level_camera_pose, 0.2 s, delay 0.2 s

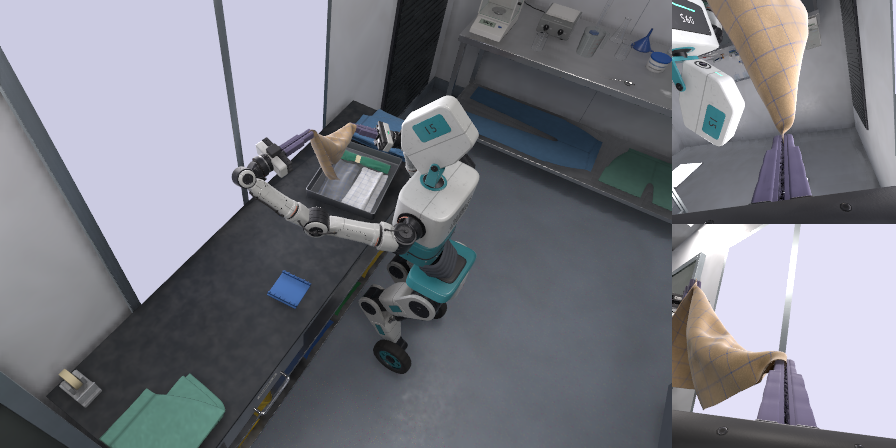R 130 1203 1455, -93 -36 -8, -10 2 100, 2. L -32 1015 1181, 75 -14 65, -67 -12 74, 2. Base. Camera 1639, 4 78 62, 100 -6 0
R533801614407464492490502600002 L492754545575486565433488574002 B500500500

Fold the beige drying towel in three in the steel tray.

R532795618403476509510500600001 L485768540564493577424477561000
